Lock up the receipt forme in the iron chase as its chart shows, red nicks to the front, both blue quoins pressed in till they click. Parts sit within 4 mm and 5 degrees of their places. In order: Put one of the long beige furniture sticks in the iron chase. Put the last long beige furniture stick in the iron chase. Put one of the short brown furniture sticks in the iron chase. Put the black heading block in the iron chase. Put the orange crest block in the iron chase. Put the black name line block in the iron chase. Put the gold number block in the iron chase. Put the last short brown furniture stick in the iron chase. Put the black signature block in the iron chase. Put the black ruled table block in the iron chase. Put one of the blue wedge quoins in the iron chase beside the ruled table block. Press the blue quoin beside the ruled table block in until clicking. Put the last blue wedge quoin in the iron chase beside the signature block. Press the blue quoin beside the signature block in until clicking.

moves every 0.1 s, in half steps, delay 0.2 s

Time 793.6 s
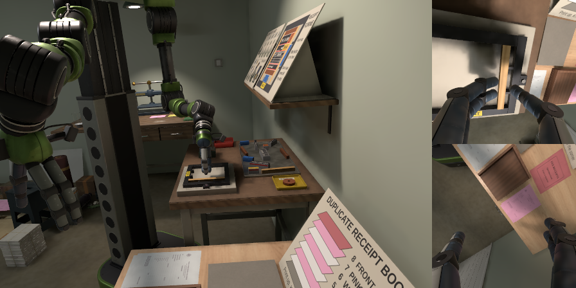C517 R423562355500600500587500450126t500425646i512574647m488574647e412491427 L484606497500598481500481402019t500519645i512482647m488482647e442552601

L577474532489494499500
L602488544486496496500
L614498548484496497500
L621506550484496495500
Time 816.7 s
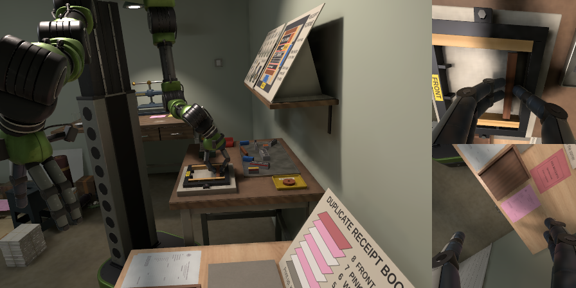C517 R423562355500600500587500450126t500425646i512574647m488574647e412491427 L493613514498600501600502497012t500523645i512494646m488494646e444551594

L501498502498498486500
L497496503497496471500
L493496504496496461500
L492496502497498457500
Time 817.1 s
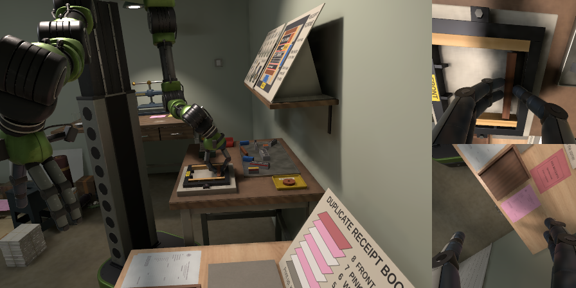C517 R423562355500600500587500450126t500425646i512574647m488574647e412491427 L494613514505600501600495498013t500523645i512493645m488493646e443551595

L492496500499500456500t500499500i500494500m500494500
L494498502499500463500t500498501i500492501m500491501
L504498501499500475500t500496500i500492501m500491501
L520498502t500495500i500494501
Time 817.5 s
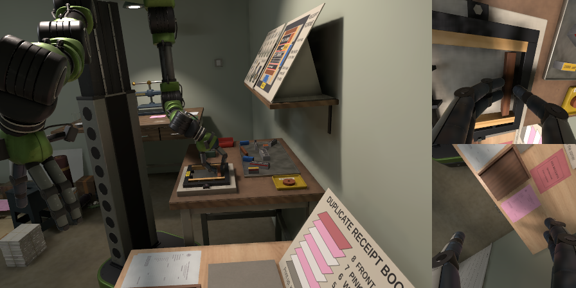C517 R423562355500600500587500450126t500425646i512574647m488574647e412491427 L493612514530595500595470499016t500523645i512489645m488489646e441552598

L528500502501500496500t500496500
L530500503
L524498503m500499500
L516498503
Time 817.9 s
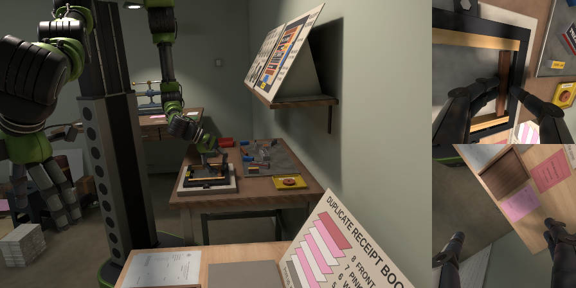C517 R423562355500600500587500450126t500425646i512574647m488574647e412491427 L497613514535594500594465499017t500518645i512483646m488484647e441551598

hold
hold
L496494501499500504500
L492488502499500511500
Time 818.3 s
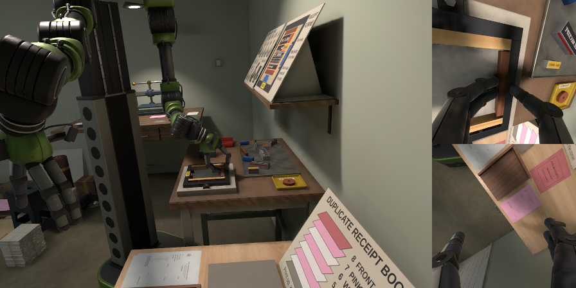C517 R423562355500600500587500450126t500425646i512574647m488574647e412491427 L499612514535594500594465499018t500518645i512483647m488483647e441551597

L492472502500500521500
L497458503501500529500
L499464503499500523500
L501480502
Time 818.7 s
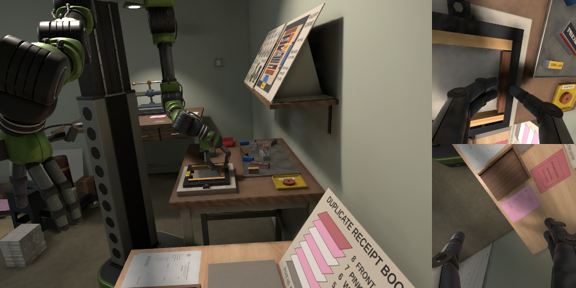C517 R423562355500600500587500450126t500425646i512574647m488574647e412491427 L498609514525597500597475499017t500518645i512483647m488483647e442551597

L499494503
hold
hold
L507482508495490504500t500505500i500496500m500496500
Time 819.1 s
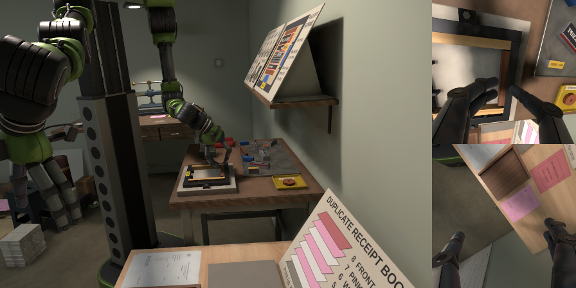C517 R423562355500600500587500450126t500425646i512574647m488574647e412491427 L498606514520598500598480499017t500518645i512483647m488483647e442551597

L520468517492480507500t500510500i500490500m500490500
L545468530487464511500
L570478543485450511500
L595494556484436509500
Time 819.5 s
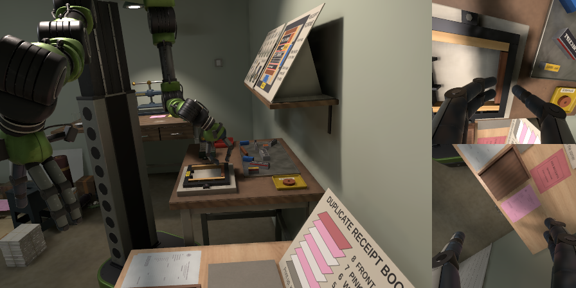C517 R423562355500600500587500450126t500425646i512574647m488574647e412491427 L501602516516599497598484511032t500525645i512476647m488476647e443551597

L613506565483426507500
L620520569483422507500
L620524569483422507500
L611530566485426507500
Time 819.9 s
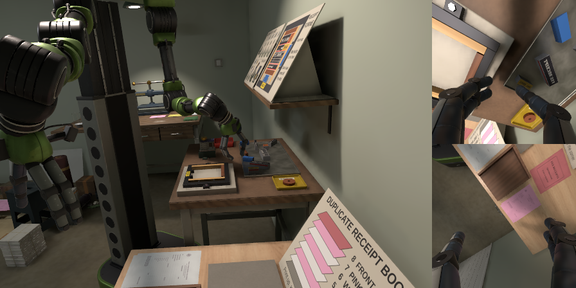C517 R423562355500600500587500450126t500425646i512574647m488574647e412491427 L520603527513599492585493552037t500528645i512473647m488473647e448550593

L596534558487434506500
L568538544491448505500
L545538530495462504500
L522528516499478503500
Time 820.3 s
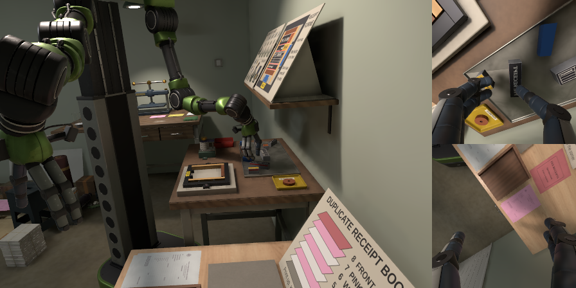C517 R423562355500600500587500450126t500425646i512574647m488574647e412491427 L538609537512599489557502582037t500528645i512473647m488473647e458548588

hold
hold
hold
L498504501502500506500
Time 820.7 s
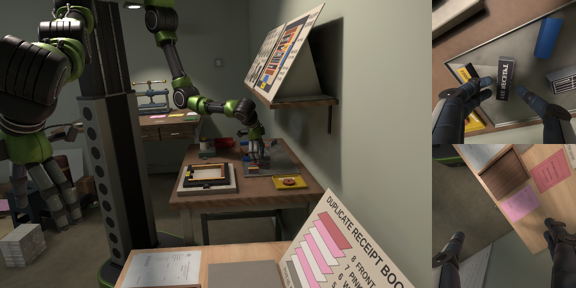C517 R423562355500600500587500450126t500425646i512574647m488574647e411491427 L541613538512599490549503587037t500528645i512473647m488473647e461547587

L498512501505500509500
L500518500507500515500
L502520499509500516500
L500516500509500516500
L500512500506500513500
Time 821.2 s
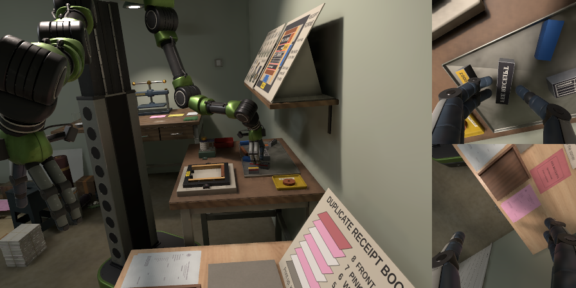C517 R423562355500600500587500450126t500425646i512574647m488574647e412491427 L540615538505600493548504587037t500528645i512473647m488473647e466545583

hold
hold
hold
hold
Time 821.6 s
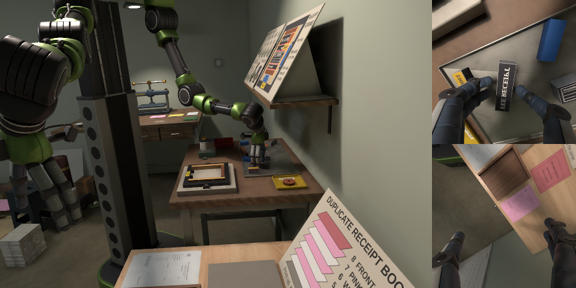C517 R423562355500600500587500450126t500425646i512574647m488574647e411491427 L540618538498600496548504588037t500528645i512473647m488473647e469543581

Lt500495500i500505500m500505500
hold
Lt500495500i500505500m500505500
Lt500495500i500505500m500505500
Lt500495500i500505500m500505500
